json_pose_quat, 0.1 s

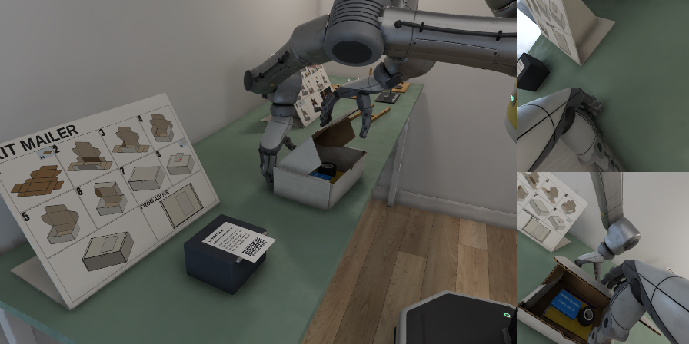R 507 53 955, 13 -4 -99, 96 -25 14, 86, tips 10 0 134, 25 102 135, 7 102 135, -11 103 131. L 666 45 824, -27 -38 -89, -36 -81 46, 98, tips 9 6 134, 25 -108 135, 6 -108 135, -12 -108 131. Base. Camera 405 978 1282, 30 -84 -45, -94 -33 0
{"right": {"position": [0.507, 0.053, 0.955], "rotation": [0.058, 0.790, 0.609, 0.039], "gripper": 0.086, "thumb": [0.010, 0.000, 0.134], "index": [0.025, 0.102, 0.135], "middle": [0.007, 0.102, 0.135], "ring": [-0.011, 0.103, 0.131]}, "left": {"position": [0.666, 0.045, 0.824], "rotation": [0.220, 0.948, -0.212, -0.092], "gripper": 0.098, "thumb": [0.009, 0.006, 0.134], "index": [0.025, -0.108, 0.135], "middle": [0.006, -0.108, 0.135], "ring": [-0.012, -0.108, 0.131]}, "base": [0.000, 0.000, 0.000]}

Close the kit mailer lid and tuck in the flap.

{"right": {"position": [0.507, 0.050, 0.973], "rotation": [-0.026, 0.792, 0.610, -0.021], "gripper": 0.085, "index": [0.025, 0.101, 0.135], "ring": [-0.011, 0.102, 0.131]}, "left": {"position": [0.667, 0.044, 0.824], "rotation": [0.220, 0.948, -0.212, -0.093], "gripper": 0.097}}
